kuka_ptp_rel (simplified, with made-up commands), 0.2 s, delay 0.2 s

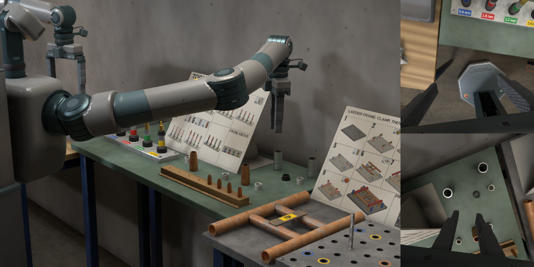R joints 122 66 -111 76 -80 101 -125, 580 -603 170, 0 1 -100, -73 -69 0, 36. L joints 135 34 -99 128 129 -82 87, 383 119 241, 0 0 -100, 0 -100 0, 128. Torso joints 603. Base. Camera -1234 -1517 757, 80 53 -29, 55 -83 -1

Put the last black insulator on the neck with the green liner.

R: PTP_REL {A1 -4.39, A2 1.16, A3 -0.16, A4 0.16, A5 -0.65, A6 -4.56, A7 -1.18}
